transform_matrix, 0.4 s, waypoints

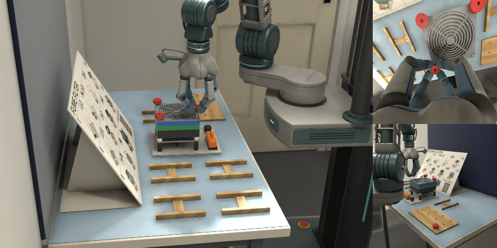R 418 177 147, -1 -1 -100, -85 -53 1, 18, tips 0 -18 157, 19 0 157, 0 19 157, -18 0 157. Base. Camera 564 1417 696, -8 -90 -44, -100 9 1
matrix: 0.529 -0.849 -0.006 0.418 -0.849 -0.529 -0.006 0.177 0.002 0.008 -1.000 0.147; gripper: 0.018; thumb: 0.000 -0.018 0.157; index: 0.019 0.000 0.157; middle: 0.000 0.019 0.157; ring: -0.018 0.000 0.157
base: 0.000 0.000 0.000

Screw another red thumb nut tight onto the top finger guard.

matrix: 0.531 -0.848 -0.001 0.418 -0.848 -0.531 0.001 0.176 -0.001 0.000 -1.000 0.145; gripper: 0.003; thumb: 0.000 -0.010 0.153; index: 0.006 0.000 0.150; middle: 0.000 0.005 0.150; ring: -0.003 0.000 0.149
